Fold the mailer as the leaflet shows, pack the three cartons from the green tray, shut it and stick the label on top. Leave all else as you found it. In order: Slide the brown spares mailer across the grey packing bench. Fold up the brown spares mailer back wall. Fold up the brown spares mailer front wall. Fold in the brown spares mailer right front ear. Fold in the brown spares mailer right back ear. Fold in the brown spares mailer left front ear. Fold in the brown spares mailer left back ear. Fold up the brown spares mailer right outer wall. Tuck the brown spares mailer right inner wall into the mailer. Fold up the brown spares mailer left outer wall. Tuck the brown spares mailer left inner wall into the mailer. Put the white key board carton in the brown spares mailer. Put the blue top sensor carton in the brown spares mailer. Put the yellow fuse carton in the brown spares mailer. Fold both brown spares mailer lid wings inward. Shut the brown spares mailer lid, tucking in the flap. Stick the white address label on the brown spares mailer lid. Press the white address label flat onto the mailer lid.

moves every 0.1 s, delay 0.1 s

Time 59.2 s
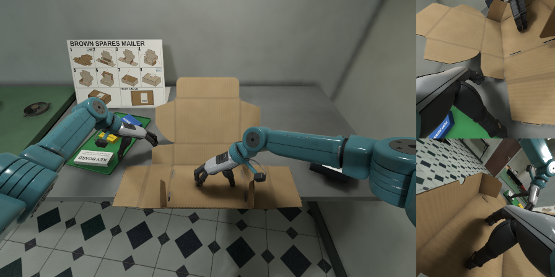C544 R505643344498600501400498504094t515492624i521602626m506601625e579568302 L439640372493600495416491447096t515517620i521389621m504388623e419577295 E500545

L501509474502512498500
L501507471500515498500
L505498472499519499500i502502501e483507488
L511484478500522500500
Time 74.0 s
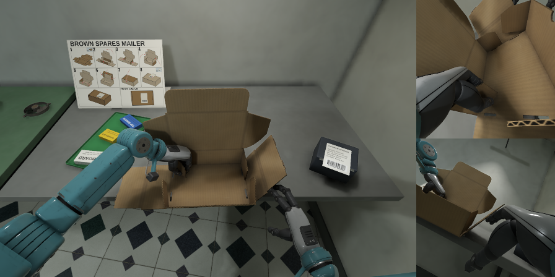C544 R544634319465562570503426567096t515488623i520603625m504607626e618579266 L477642354501600502418502443000t515461623i521448624m505449624e420597280 E500545

R475470508499506505500i502507498
R475471508499506505500i503509497
R482482506499504503500i504508497
hold
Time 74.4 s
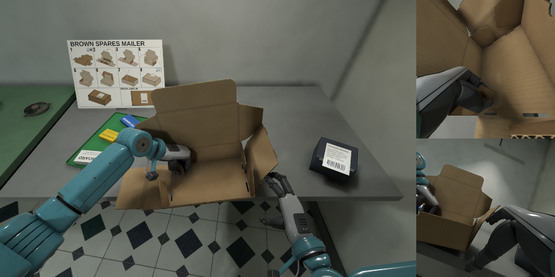C544 R536622321467562571514428568096t515488623i519604625m504606625e614581269 L477641355502600502418503443000t515462623i521449624m505449623e420596281 E500545

Ri505506498
Ri506506498
Ri506507498
Ri506506498
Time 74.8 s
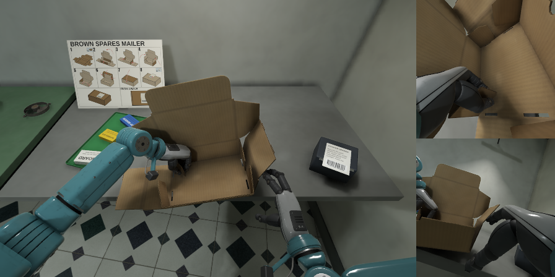C544 R535621321467561572515428568096t515488623i520606624m504606625e614582270 L477641355502600502418503442000t515463623i521449624m505450623e420596281 E500545

R497501505501498499500
R495504513508496497500
R492507521515494495500i506504499
R490509525517492495500e486507513
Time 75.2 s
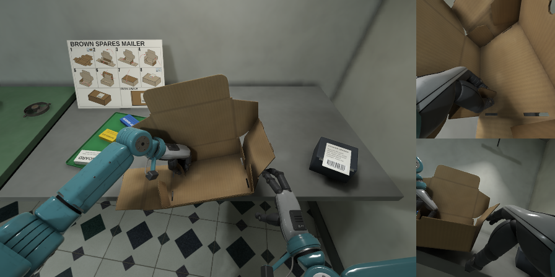C544 R535621324467556576513423562096t515488623i520610622m504606625e612583271 L477641355502600502418503442000t515463624i520449624m505450623e420596281 E500545

R489509525515492495500i507499501e486504514
R489505522506493496500i507496502
R489502519496494496500i508493503
R491500517491494497500i508493503
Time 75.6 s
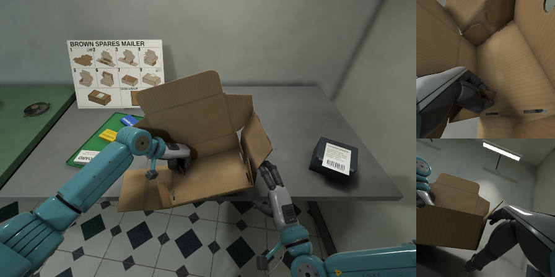C544 R532623332462544581506413550096t515488623i519611622m504606625e609583274 L477640355502600502418503442000t515464624i520450623m505450623e420596281 E500545

R491499516491494497500i508495503
R492498516491495497500i507499501
R491498516490494497500
R490499516490492497500i508497501
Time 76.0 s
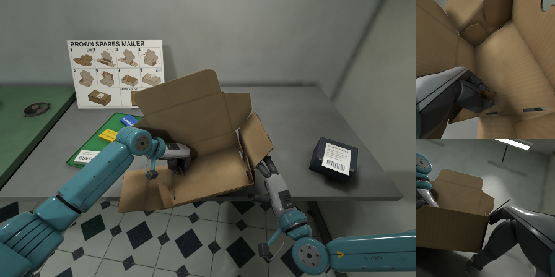C544 R531622337458553574502419559096t515488623i521607624m504606625e611578277 L477640355502600502418503442000t515465624i520452623m505450623e419596281 E500545

R489501514490489496500
R487504511490485495500i506494503
R486507508489481494500i506490504e505479509
R484509507489478493500i507487505e503478511
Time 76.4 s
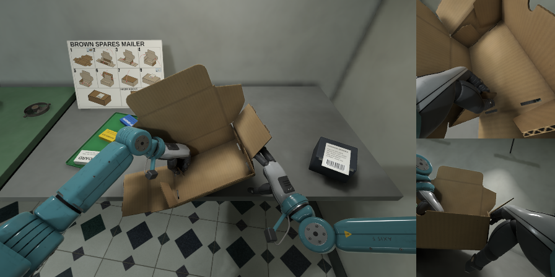C544 R529620341449561561492426567096t515488623i520613621m504606625e614571278 L476640356502600503418503442000t515466624i520453622m505450623e419596281 E500545

R484509507488477491500i508485506
R481513507484478489500i509482507
R478516505481480488500i510479508
R475520504478482486500i512476509
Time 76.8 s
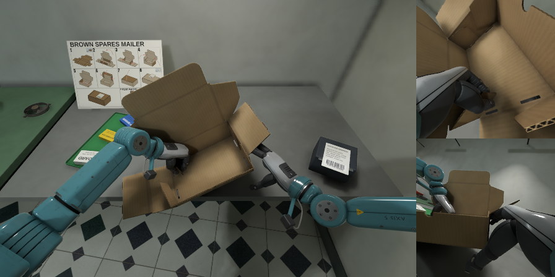C544 R528620344441569542474435571096t515488623i514617618m502609625e616564279 L475640356501600504419503442000t515467624i520453622m505450623e418596281 E500545

R472524502476483483500i513472510m504495501
R497502503500500500500t500498499i515468512m504493501e500500500 L498503503499500500500
R498502500504502502500t500498500i515462514m505489502e501505496
Ri510468509m502497501
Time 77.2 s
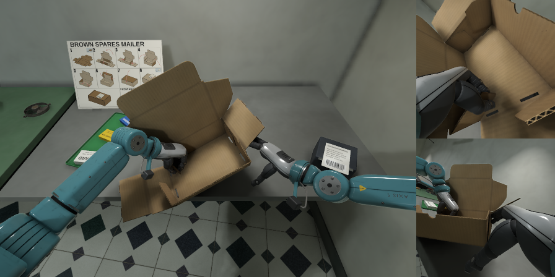C544 R530619344438569538475437574096t515487622i524604625m504608624e618565277 L474640356502600504419504442000t516467625i520452623m505450623e418596280 E500545

Ri505483503m500501500
R494508499i504492501m499502500
Ri503500499
Ri502507499m499501500
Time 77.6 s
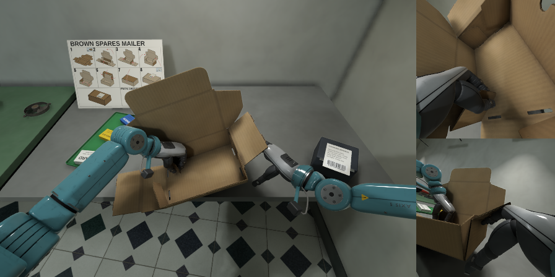C544 R529619345440572536472439574095t515486622i527585629m505607625e617563278 L473640357501600504419503441001t516467625i520452623m505450623e418596280 E500545

Ri502512498
R497506500499500498500i501515497
R501508501501504498500i501515496 L505506498
R506509501503508499500i500515495 L505507498
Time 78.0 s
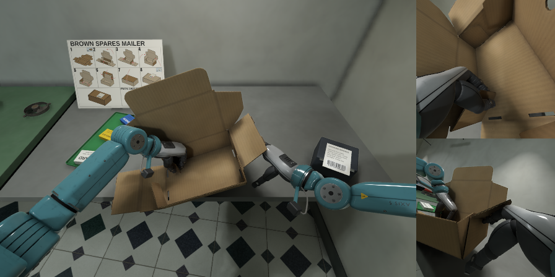C544 R529620345441573536471440575096t515486622i526596627m504608625e617564278 L474640357501600504419503441001t516467625i520452623m505450623e418596280 E500545

R509510500503511499500i500513495 L504507498t500485495
R509510500503512499500i501511495 L503508498
R509509500503511499500i500511495
R510509500504511499500i499510495e497508500 L502508499
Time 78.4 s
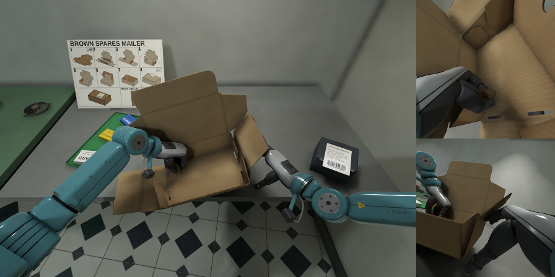C544 R533623345448571547482437575096t515486622i525605625m504608625e617567277 L474641356501600504419503441000t516465624i520451623m505450623e419596280 E500545

R510509500504512499500i499509495e496509501 L502508499t499487496i500505498
R509508500504512499500i499508495e495511500 L502507499
R510508500504511499500i499508495e495512499
R508507500504509500500i499508495e495510499 L501506499
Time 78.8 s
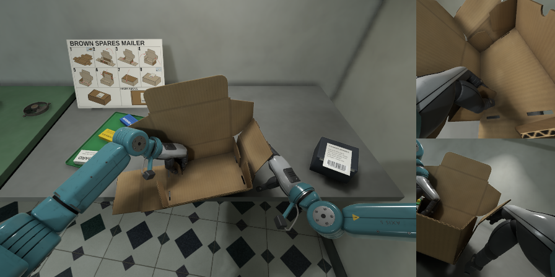C544 R537626345458569559494433574096t515486622i522610623m504608625e615571277 L474641356501600504419503442000t516465624i521450624m505450623e419596280 E500545

R505505500502506500500i500507495
Ri500506495
Li499507497
hold
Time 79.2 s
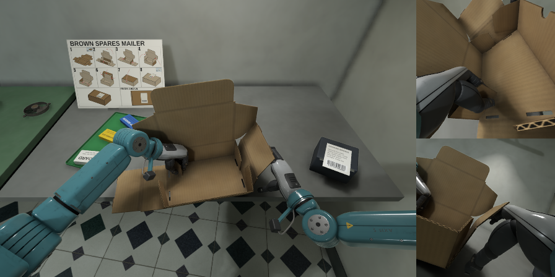C544 R539627346462567564499431572096t515486622i521615620m504608625e614572277 L474642356501600504419503442000t516464624i521450624m505450623e419596280 E500545

Ri500501499
Ri500498502
Ri500495503
R500500500i501495503
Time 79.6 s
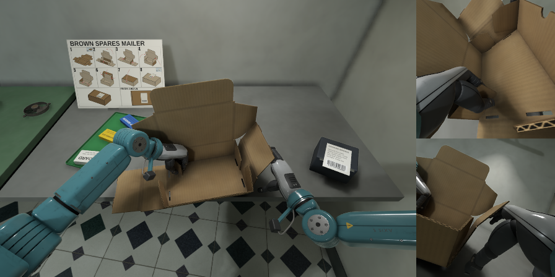C544 R539627346462567564499431572096t515486622i521616619m504608625e614572277 L474642356501600504419503442000t516464624i520450624m505450623e419596280 E500545

Ri501495503
R499500500i501495503 Lt499489497
Ri501495503
Ri501496502
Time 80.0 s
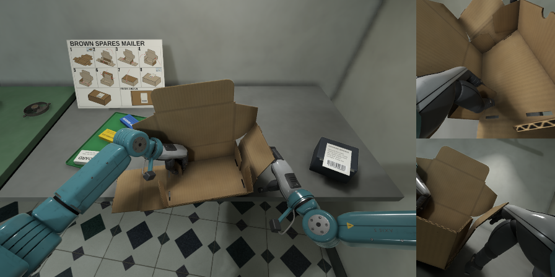C544 R539627345462567564499431572096t515486622i521610622m504608625e614572277 L474642356501600504419503442000t516464624i520450624m505450623e419596280 E500545

hold
Ri500498501 L500506500
L500508500
L500510500i500508496
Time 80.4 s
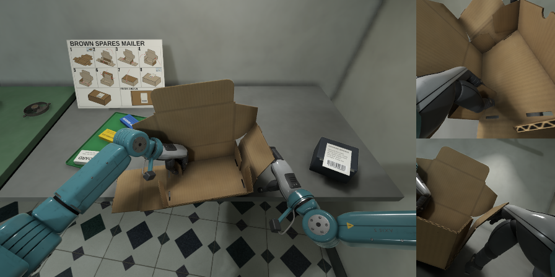C544 R539627345462567564499431572096t515486622i522607624m504608625e614572277 L474642356501600504419503442000t516464624i520450624m505450623e419596280 E500545

L500512500
L500513500t501486495i500504498
hold
Ri500501500
hold
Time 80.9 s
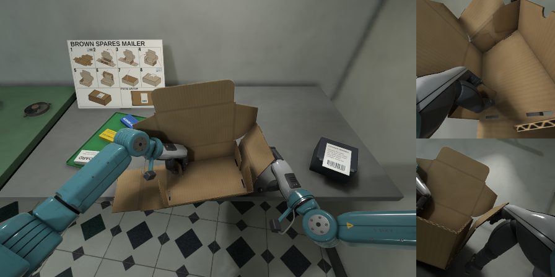C544 R539627346462567564499431572096t515486622i522606624m504608625e614572277 L474642357501600504419503442000t516464624i520449624m505450623e419596280 E500545

hold
R507507493500500498500i499502499
R514514484501500497500
R518518479501500496500i500503498
R517517478501500496500i500504498
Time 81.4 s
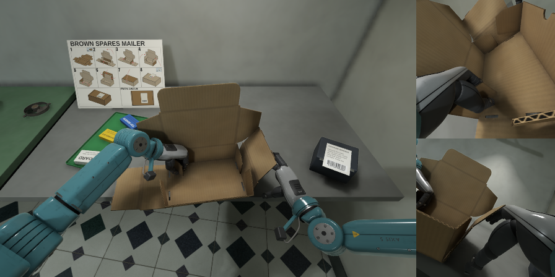C544 R544631340464567564497430572096t515486622i520605625m504608625e616573273 L475643356501600504419503442000t516463624i520448624m505450623e419596280 E500545

R517516476501500496500i501505497
R518513474501501497500i501505497e508500487
R518510471501501497500i501504498
R516505471501501496500i500503499
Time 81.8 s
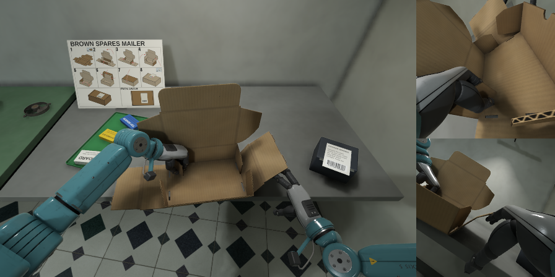C544 R551637329467568566494429570096t515486622i521605624m504608625e620574267 L475643356501600504419503442000t516463624i520448624m505450623e419596280 E500545

R510487480502501496500
R502467493502501497500
R497455500502501497500
R495455504502501497500e510480495
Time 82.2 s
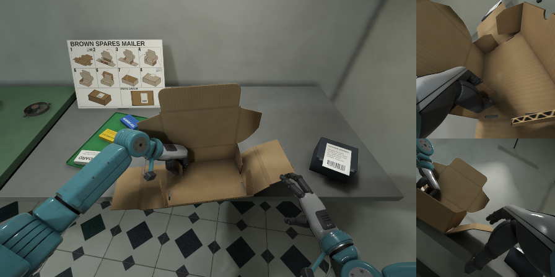C544 R553626323472568568492428569096t515486622i521608623m504608625e626568261 L475643356501600504419503442000t516463624i520448624m505450623e419596280 E500545

R490464516502501498500e502487507
R484475530501501499500e494495518
R480482539501501499500e488500526
R480486543e484501529
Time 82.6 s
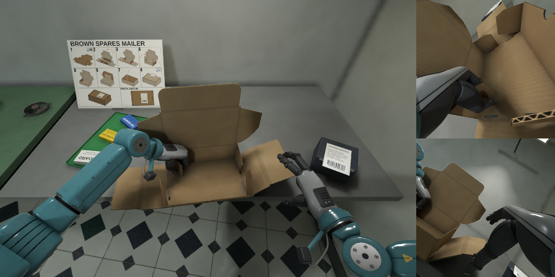C544 R548613333475567570491426567096t515486622i521608623m504608625e624565267 L475642356501600504419503442000t516463624i520448624m505450623e419596280 E500545

R479489544500500499500e482501530
R479492545e479501530
R478498545e476503530
R479501545500501500500e474504528
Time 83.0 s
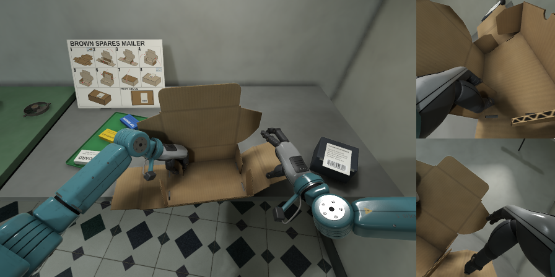C544 R539610351475567570490426567096t515486622i521608623m504608625e616565280 L475642356501600504419503442000t516463624i520448624m505450623e419596280 E500545

R482503539500502500500e475505524
R486502532500503500500e478504520
R489502526500504500500
R491501524500505500500
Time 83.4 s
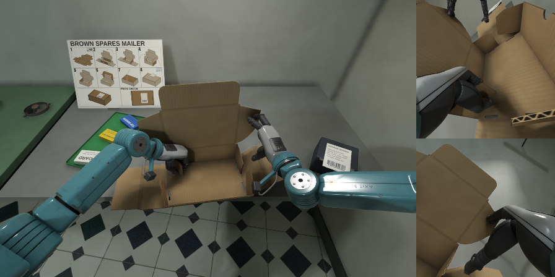C544 R532610365478567571493426567096t515486622i521608623m504607625e606567288 L475642356501600504419503442000t516463624i520448624m505450623e419596280 E500545

R490501521500506500500m500501499
R489501518500507500500
R490501515500506500500i501500500
R493502510499504499500
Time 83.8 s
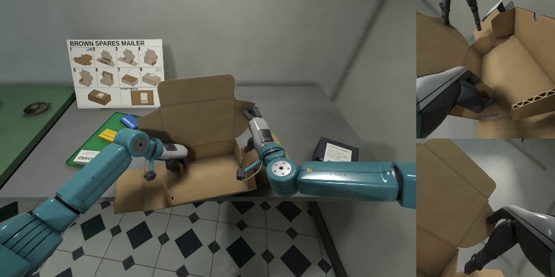C544 R528610372484567573499426567096t515486622i520608623m504608624e598569293 L475642357502600504419504441000t517461623i520447624m505450623e419596280 E500545

R502501496499499499500e503496499
R511500482500495500500e520493490
R517500473500493500500i501499500e529493482
R519501468500493500500e531494478
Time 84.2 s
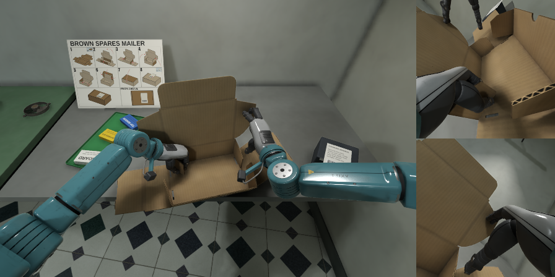C544 R531610367482567572496426567096t515486622i522607624m504608624e604568290 L475642357502600504419504441000t517461623i520447624m505450623e419596280 E500545

R521500463500495500500e531493475
R522500458499496500500
R523499457499497500500
R522499459500497500500i499501500
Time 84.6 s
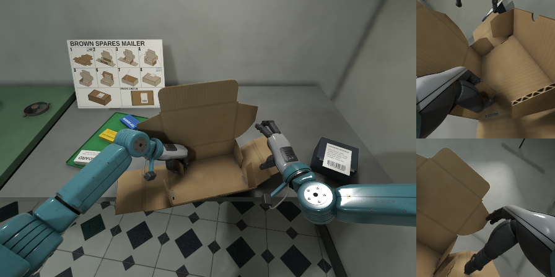C544 R540610350477567570491427567096t515486622i522607623m504608624e617565278 L475643357502600504419504441000t517461623i520447624m505450623e420596280 E500545

R514499474
Lt500490497i500508497
hold
hold
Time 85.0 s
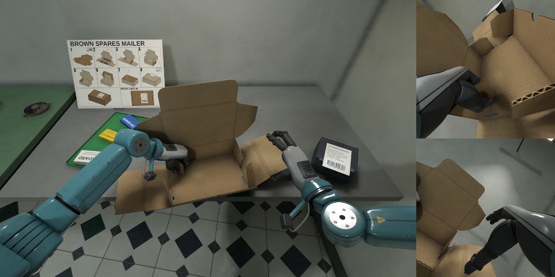C544 R544609343476567570490426567096t515486622i521608623m504608624e621565272 L475643357502600504419504441000t517461623i521447624m505450623e420596280 E500545

hold
hold
R510510486e507499490 L499512498
R520519472500499501500e513499479 L499513498
R525524464 L499515497
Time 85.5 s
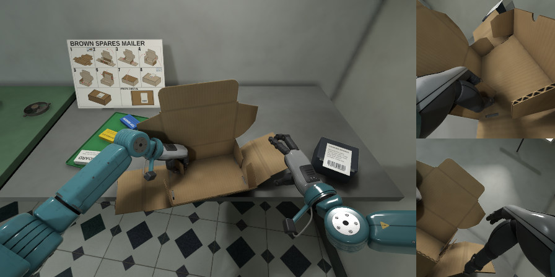C544 R548613337475567570490426567096t515486622i521608623m504608624e624564269 L475643357502600504419504441000t517461623i521447624m505450623e420597280 E500545

R523527468 L499516498
R515536480499500501500
R507545493
R502549500498500500500e485523511
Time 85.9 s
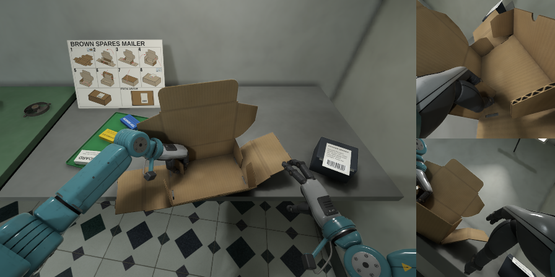C544 R555627328474567570491426567096t515486622i521608623m504608624e625569263 L475643357502600505419504441000t517461623i521447624m505450623e420596280 E500545

R500549502e482524513
R499544505499500500500e482523512
R498537510e482521510
R497525521499500500500e484514512
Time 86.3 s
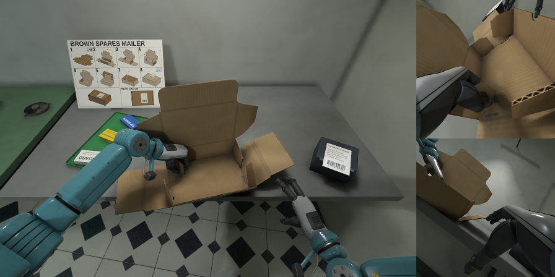C544 R554645329474567569491427568096t515486622i521608623m504608624e617578268 L475642357502600504419504441000t517461623i521447624m505450623e420596280 E500545

R495513528e486507513
R493498524499497501500
R492487515498494502500
R491478507498491502500
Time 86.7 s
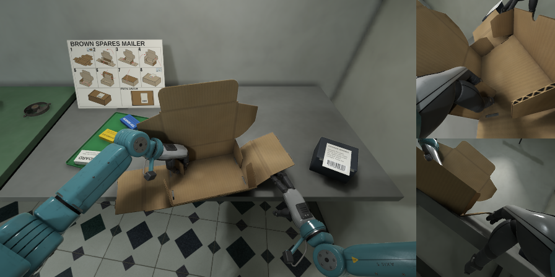C544 R552646338470568567489428568096t515486622i521608623m504608624e614579272 L475643357502600504419504441000t517461623i521447624m505450623e420596280 E500545

R488473502498491503500m500500501
R485473500498495502500
R482474500498500501500e503490504
R479474501499506500500i501500500e497495508
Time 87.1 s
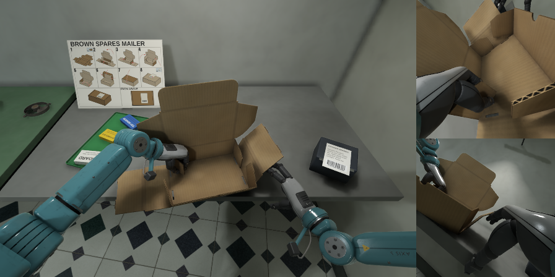C544 R546636338463569563486429569096t515486622i521607624m504608625e617574272 L475643357502600504419504441000t517461623i521447624m505450623e420596281 E500545

R478475502498511499500e492501511
R477475502498513499500e488505513
R479477501498512499500i501502499e486506514
R486485501498507499500
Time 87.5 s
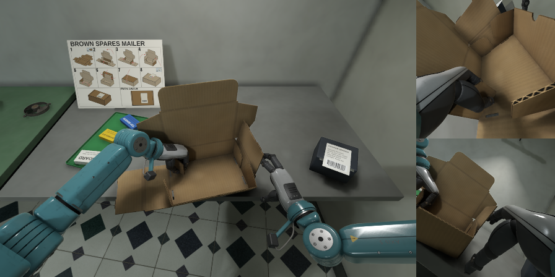C544 R537624338475571566497431573096t515486622i521606624m504608625e613574277 L475643357502600504419504441000t517461623i521447624m505450623e420596280 E500545

hold
Ri501502499
hold
hold
R500501502500500500500
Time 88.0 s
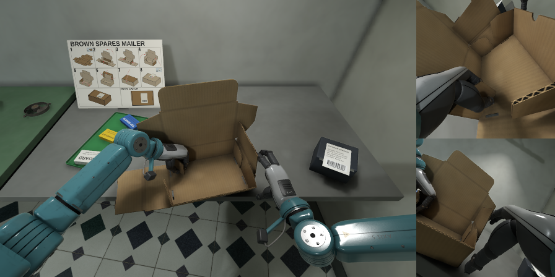C544 R536623338477571566499432573096t515486622i521608623m504608625e612574278 L475643357502600504419504441000t517461623i521447624m505450623e420596280 E500545

hold
Re502509491
R499501501e504517482
Re504520477
Re502520477
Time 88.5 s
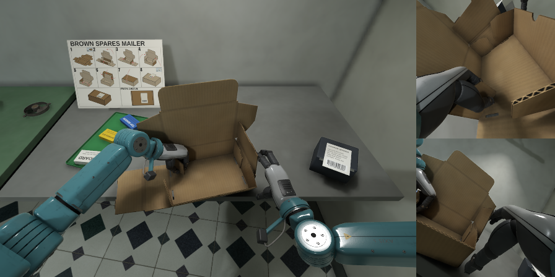C544 R535623338477572566499432573096t515486622i521608623m504608625e613579272 L475643357502600504419504441000t517461623i521447624m505450623e420596280 E500545

Re501519477
Re499519477
Re498519477
Ri500500501e496520477
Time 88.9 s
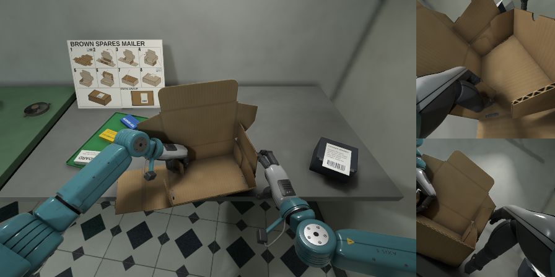C544 R536623338477572566499432573096t515486622i521608623m504608625e613587263 L475643357502600504419504441000t517461623i521447624m505450623e420596280 E500545

Re495520477
Re493519476
Re490519476
Ri500498501e488520475
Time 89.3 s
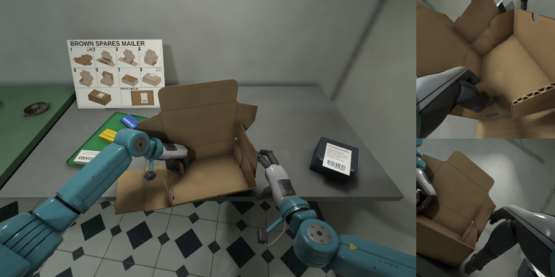C544 R535623338477572566499432573096t515486622i521609623m504608625e611595253 L475643357502600504419504441000t517461623i521447624m505450623e420596280 E500545

Re487518477
hold
Ri501498501
R500501502
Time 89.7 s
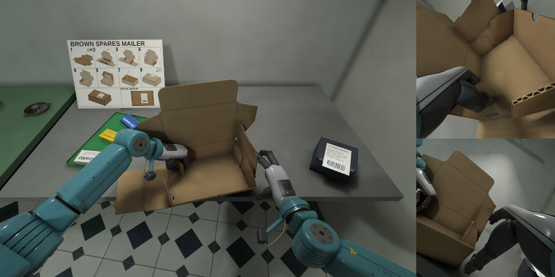C544 R536623338477571566499432573096t515486622i521608623m504608625e608600247 L475643357502600504419504441000t517461623i521447624m505450623e420596280 E500545

Ri501498501
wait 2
R495504500506502498500
R490507497514504495500i500499500
R486508495518505494500
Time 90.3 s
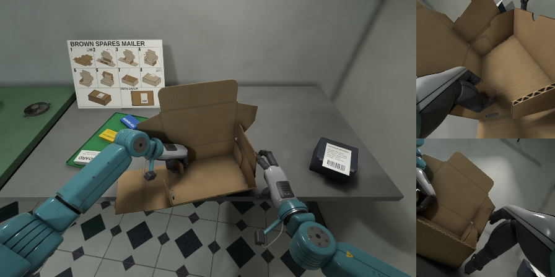C544 R534624337481566573499425567096t515486622i521607624m504608625e604603245 L475643357502600504419504441000t517461623i521447624m505450623e420596280 E500545

R486507496517505494500
R488505502509502496500
R491501508499499497500i501503498
R494498513494497498500i501505498
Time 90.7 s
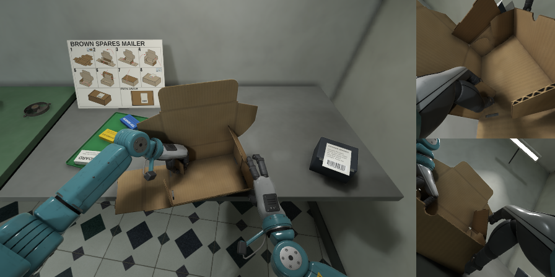C544 R530625338487556582496417556096t515486622i521603625m504608625e596608243 L475643357502600504419504441000t517461623i521447624m505450623e420596281 E500545

R495497515492496499500i501506497
R495497515491496499500i501507496
R495497514491496499500i501506496
R495498513492494498500i502508495
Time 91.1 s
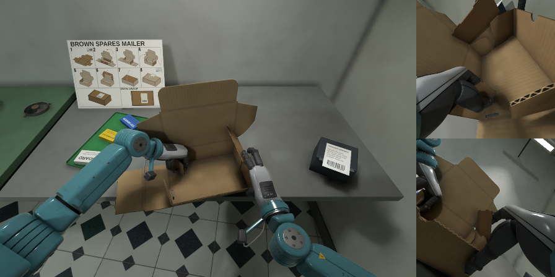C544 R527624343484565574492424565096t514485622i520607624m504608625e597607249 L475643357502600505419504441000t517461623i521447624m505450623e420596280 E500545

R494499511492492497500i502507495
R494500508492488497500t501502500i502505497
R493501506492483497500t502504501i502504498m500499500
R493502505492481496500t501508503i501501500m500497501
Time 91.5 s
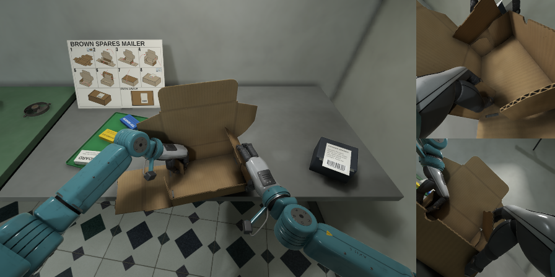C544 R525624345475573563477432570096t514484621i521613619m504608625e602601256 L475643357502600505419504441000t517461623i521447624m505450623e420596280 E500545

R493503505491481495500t501510503i500498501
R492504505489482494500m500497500
R492505506486485493500
R492506507484488492500
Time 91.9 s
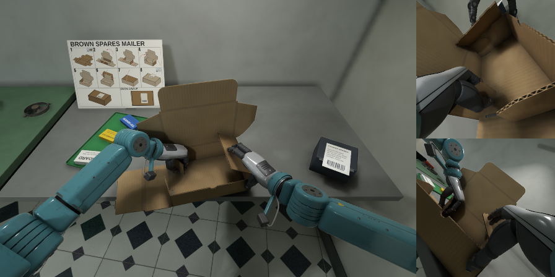C544 R522625346469584545455445571096t514490623i520611620m503605625e609588269 L475643357502600505419504441000t517461623i521447624m505450623e419596281 E500545

R492508507483491490500
R494509507482493489500
R494510508482496488500t501509503i500495503m501495501
R496511508482499487500e481467536
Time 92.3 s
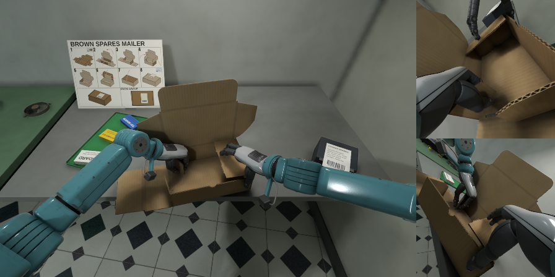C544 R519628347478595521442470575096t514491624i521610621m503604625e606573285 L475643357502600505419504441000t517461623i521447624m505450623e420596281 E500545

R497512506483500487500t501509503
R503509503490495491500t501505501
R509504499498487497500t501504501i500501500m500498500
R513502497502483501500t500504501i500502499
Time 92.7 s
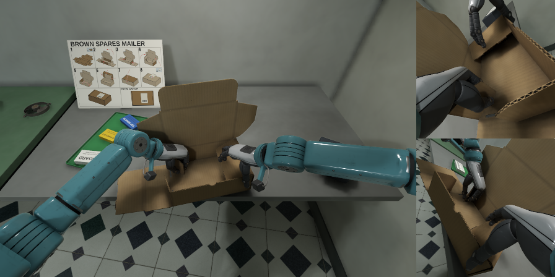C544 R520630346489599507433487573096t517493624i521606623m504603625e603564292 L475643357502600505419504441000t517461623i521447624m505450623e420596281 E500545

R515501497503483503500t498501500i500502499m500499500
R512501499503488502500
Rt499499500i500501500 L499516497
Ri500501500
